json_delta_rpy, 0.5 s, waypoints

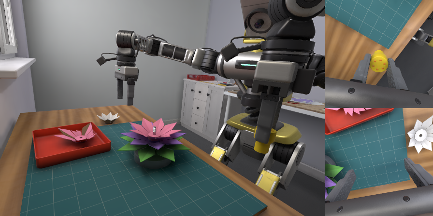R 463 -276 902, 3 0 -100, -12 -99 -1, 98. L 434 209 943, 0 0 -100, -98 -19 0, 32. Base. Camera 768 326 1057, -61 -75 -26, -79 61 7

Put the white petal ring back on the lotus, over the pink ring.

{"right": {"position": {"x": 7.5, "y": -117.4, "z": -11.9}, "rotation": {"roll": 0.0, "pitch": -3.1, "yaw": 0.3}}, "left": {"position": {"x": -0.1, "y": 0.0, "z": 0.1}, "rotation": {"roll": 0.1, "pitch": 0.0, "yaw": -0.7}, "grip": 0.01}, "base": {"forward": -0.1, "left": 0.0, "turn_left": 0.0}}
